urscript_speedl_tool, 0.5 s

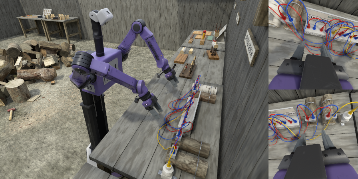R 134 659 767, 58 78 -23, -36 0 -93, 56. L 332 692 1174, 57 78 -25, -40 0 -92, 57. Base. Camera 883, -1 53 85, 100 2 0

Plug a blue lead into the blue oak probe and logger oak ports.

halt
